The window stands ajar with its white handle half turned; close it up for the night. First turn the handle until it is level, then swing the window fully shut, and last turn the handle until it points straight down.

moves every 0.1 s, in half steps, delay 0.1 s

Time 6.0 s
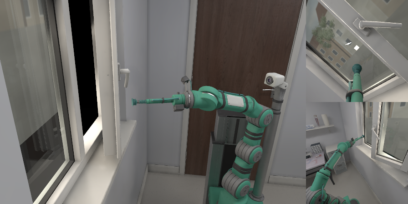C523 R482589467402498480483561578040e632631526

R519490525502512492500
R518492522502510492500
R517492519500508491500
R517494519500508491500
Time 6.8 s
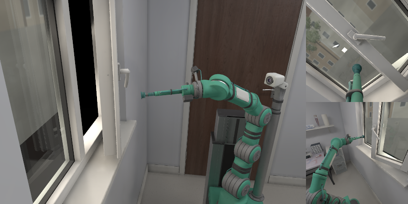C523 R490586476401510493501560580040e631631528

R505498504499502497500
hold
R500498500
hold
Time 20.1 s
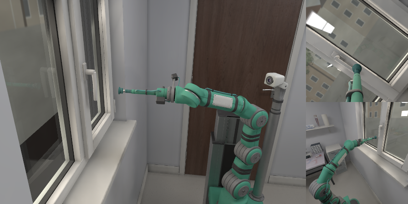C523 R470590498401499513509571570040e626630521

R537500497
R517500497
hold
hold
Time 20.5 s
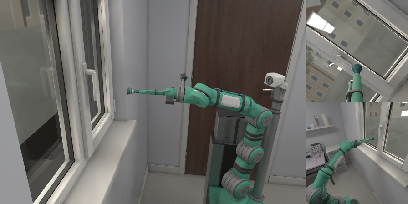C523 R475590498401500513509571570040e630631523

hold
hold
hold
R498498499
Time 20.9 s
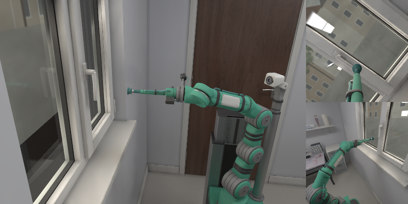C523 R475590498401500513509571570040e630631523

hold
hold
hold
hold
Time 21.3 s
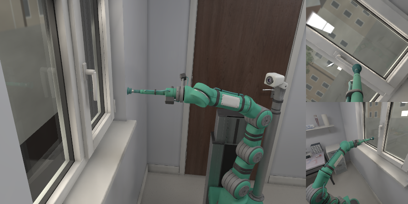C523 R474590498401500513509571570040e630631523

done
